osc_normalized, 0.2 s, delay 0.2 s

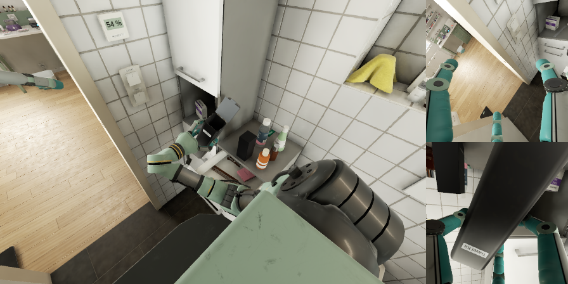R 481 -386 178, 16 -98 -11, 92 10 39, 71, tips 0 -58 145, 30 21 145, -28 22 145. L 562 30 508, 75 -32 -57, -48 -86 -15, 142, tips 0 82 147, 71 -41 147, -71 -41 147. Camera 85 -55 663, 50 -47 -73, -68 -73 0

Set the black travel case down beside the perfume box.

[-0.039, -0.231, 0.006, -0.064, 0.153, -0.032, 0.20, 0.000, 0.000, 0.000, 0.000, 0.000, 0.000, 0.000, 0.000, 0.000, 0.000, 0.000, 0.000, 0.000, 0.000, 0.000, -1.00, 0.000, 0.000, 0.000, 0.000, 0.000, 0.000, 0.000, 0.000, 0.000]
